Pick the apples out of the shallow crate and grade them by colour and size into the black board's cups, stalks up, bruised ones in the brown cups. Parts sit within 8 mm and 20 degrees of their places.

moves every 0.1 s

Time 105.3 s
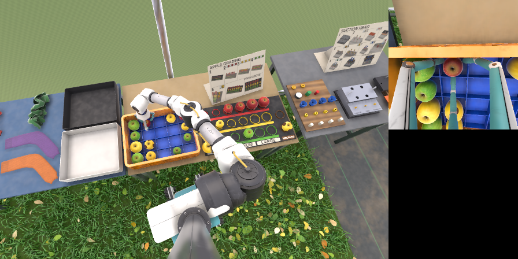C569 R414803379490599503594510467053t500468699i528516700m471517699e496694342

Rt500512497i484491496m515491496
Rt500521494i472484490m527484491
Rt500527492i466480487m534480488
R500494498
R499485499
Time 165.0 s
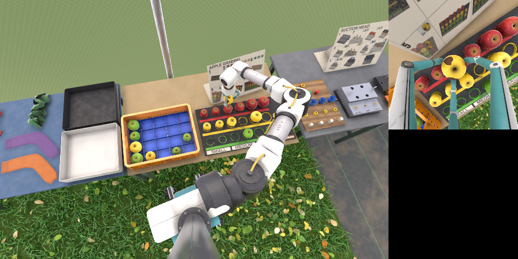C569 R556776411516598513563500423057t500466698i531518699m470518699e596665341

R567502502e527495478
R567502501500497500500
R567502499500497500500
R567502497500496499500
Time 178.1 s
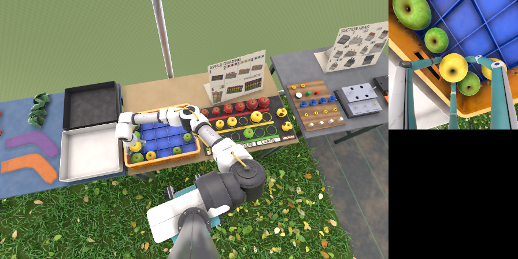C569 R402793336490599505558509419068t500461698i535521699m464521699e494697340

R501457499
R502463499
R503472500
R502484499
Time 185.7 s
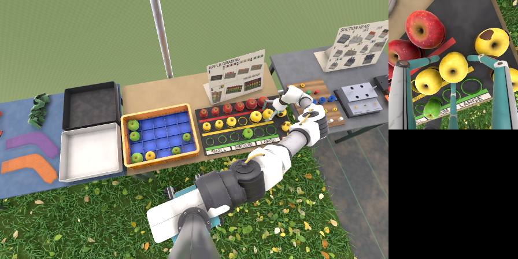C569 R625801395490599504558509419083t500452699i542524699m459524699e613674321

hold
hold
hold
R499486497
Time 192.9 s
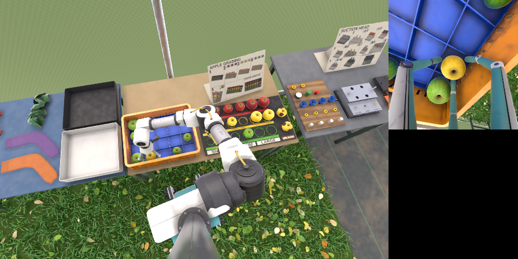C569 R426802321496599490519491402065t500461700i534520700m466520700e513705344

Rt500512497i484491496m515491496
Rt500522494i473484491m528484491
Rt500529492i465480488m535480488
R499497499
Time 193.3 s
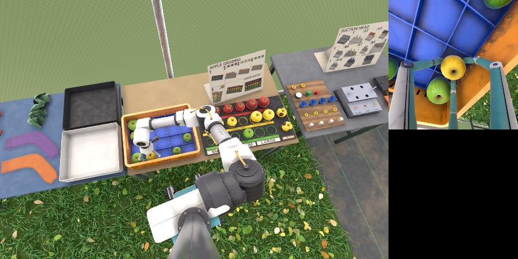C569 R426803321496599490519491402057t500465698i530518699m470518699e513705344

R499492499
R499484499t500526494i466479489m534479489
R499474499i466479488
R500465499
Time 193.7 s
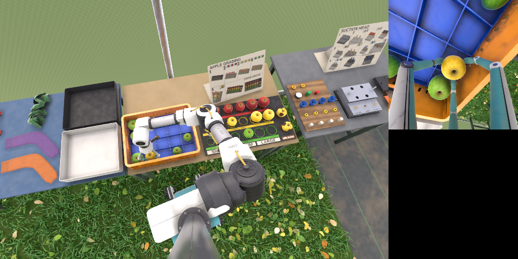C569 R426798321496599490519491402057t500466698i530518699m470518699e513703345

R502459499
R504458500
R506465502
R507474502500500499500
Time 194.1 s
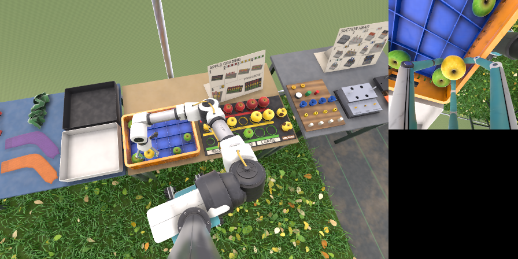C569 R428785321496599490519491402057t500466698i530518699m470518699e516697349

R505485501
hold
hold
hold
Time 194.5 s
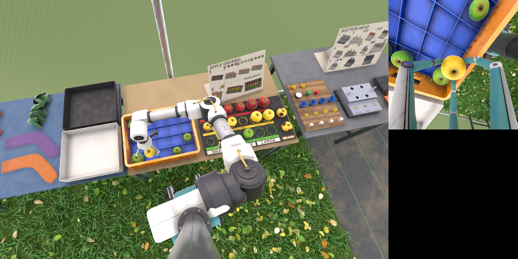C569 R429781322497599490519491402057t500466698i530518699m470518699e517695351

R507490502
R517482506
R533476513
R546478518e548483515
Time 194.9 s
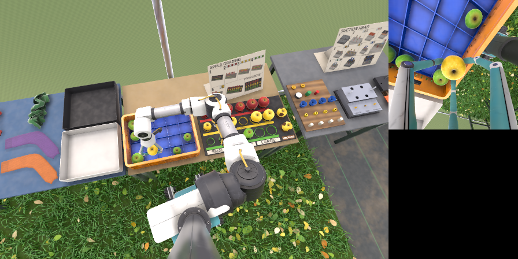C569 R437775325496599490519491402057t500466698i530518699m470518699e523693353

R555483522500501500500e558483513
R559488524
R561494524
R561496524500501499500
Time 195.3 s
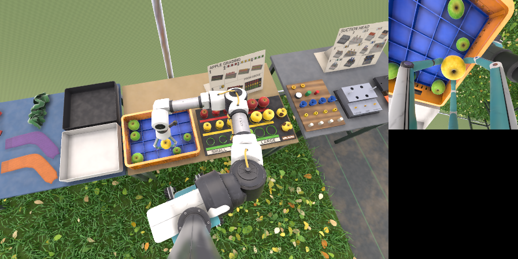C569 R457772334496599490518491402057t500466698i530518699m470518699e544687356

R561498524
R560498524500501499500
R560498524500501499500
R560497524t500526494i466478488
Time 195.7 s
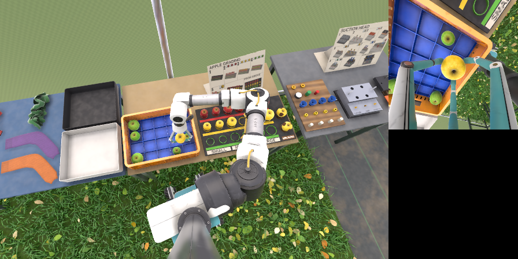C569 R478772342496599490517491402057t500466698i530518699m470518699e565683354

R561497524500501499500
R561497524500502500500e557482478
R561498524e555480476
R561498524e551480474
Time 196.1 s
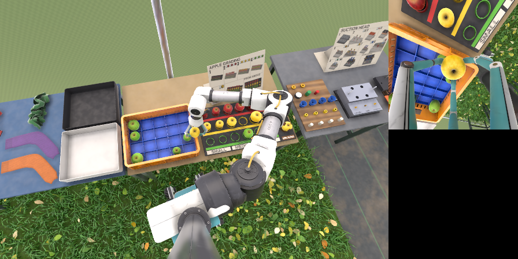C569 R500771352496599490515491402057t500465698i530517699m471518699e585677347

R561498524500501499500
R561497524
R560497524500501499500
R561497524
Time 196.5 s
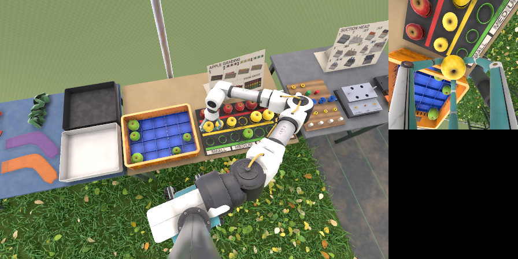C569 R521771361496599490514491401057t500465698i530517699m471518699e600671337

R561497524500502500500
R561497524
R561497524
R561497525501501499500
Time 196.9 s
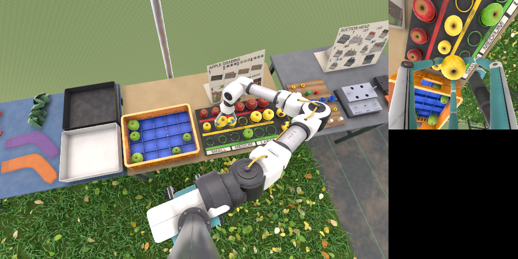C569 R543770370496599490512490401057t500465698i530517699m471518699e610666327

R560497525
R560498524
R560502524501501500500
R560507523
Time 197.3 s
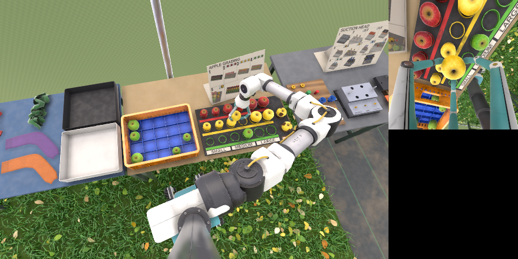C569 R564771379496599490511491401057t500465698i530517699m471518699e616663321

R556517522
R550527519
R537538514
R523544509e488516514
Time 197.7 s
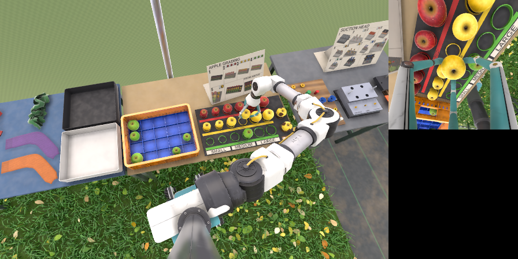C569 R580782386495599490511491401057t500465698i530517699m471518699e615665320

R511545503
R503541501
R500535499
R499529498
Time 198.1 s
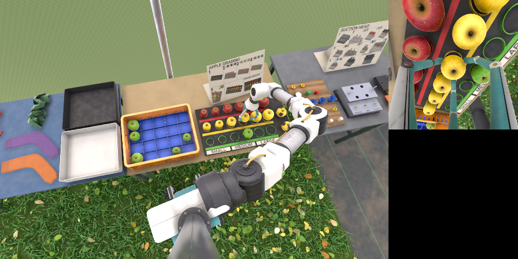C569 R582797387496599490511491401057t500465698i530517699m471518699e611670324

R499521498t500526494i466478488m532479488
R499514498
R499507498
hold
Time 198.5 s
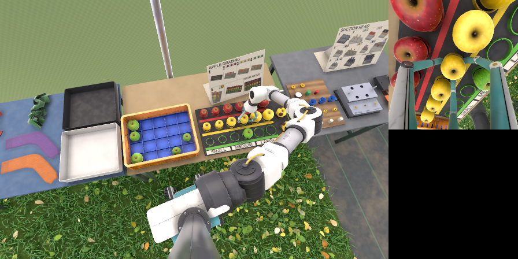C569 R582802386496599491511491401057t500465698i530517699m471517699e609674326

R499499499
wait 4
R499497498
hold
R499496498
hold
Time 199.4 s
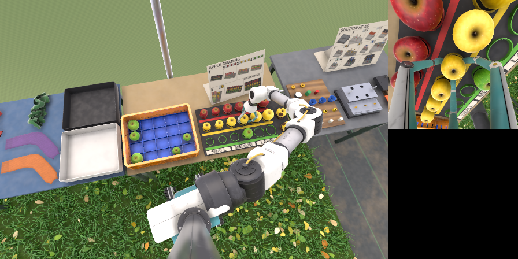C569 R582802386496600491511491401057t500465698i530517699m471517699e609674326

hold
hold
R499499499t500520496i475483492m525484492
Rt500507499i491494498m509495498
R499499498499500500500t500499500i500501500m499500500
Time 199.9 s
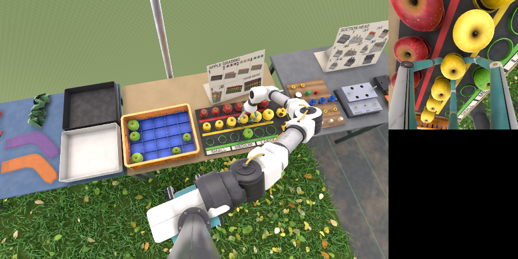C569 R582802386496600491511491401058t500464699i531517699m470518699e609674326

R499498498t500499500i501501500m499501500
Rt500499500i501501500m499501500
Rt500498500i502500500m499501500
Rt500496500i504502500m495502500
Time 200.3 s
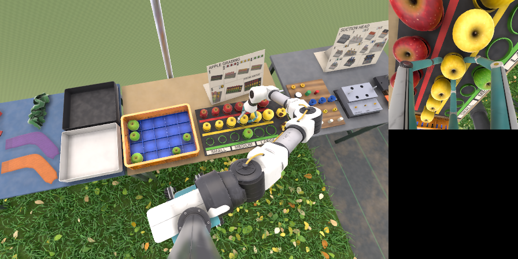C569 R582802386496599490511491401064t500461699i533519699m468519699e609674326

Rt500495500i504502500m495502500
Rt500497500
Rt500499501
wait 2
R500486500
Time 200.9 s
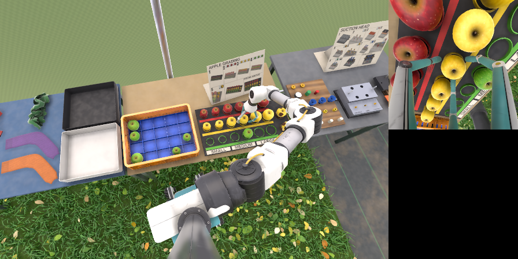C569 R582802386496599490511490401072t500458700i537521699m463521699e609674326

R498474499m500500501
R485464495
R470462486
R455467480501500499500
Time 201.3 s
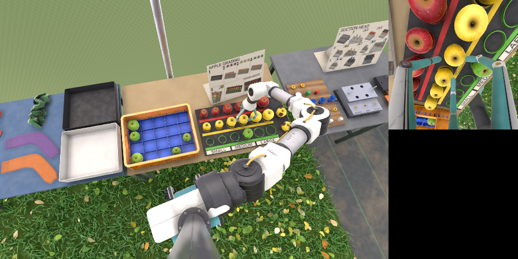C569 R576791384496599491511491401072t500458700i537521699m463521700e612669324

R447475475
R442483472500499498500
R441487471500498498500
R440489471500498498500e488504514
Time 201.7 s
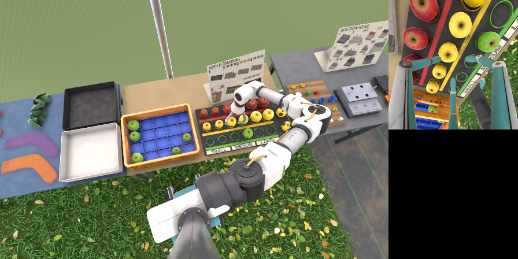C569 R556785375498600492512492401072t500458700i537521699m463521700e612668325

R440490471501498498500e485504517
R440491470501498498500
R440491470501498497500
R440491470
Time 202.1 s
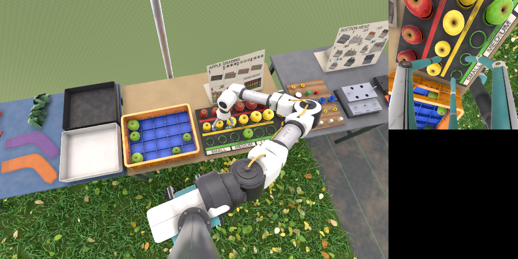C569 R536782365502600493514493401072t500458700i537521699m463521700e606670331

R440490471500499498500
R440491471500499498500
R440491470501498497500
R440491470501498497500e458513528
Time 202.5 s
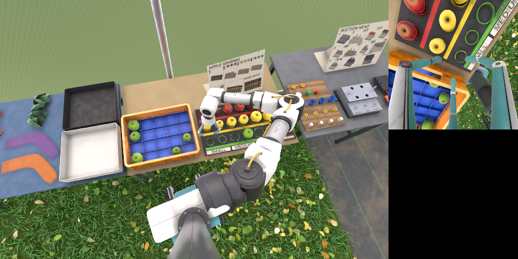C569 R515779355505600494515493401072t500458700i537521699m463521700e595675340

R440490470501498498500
R441491470501498498500
R441491470501498498500
R440491471501499498500
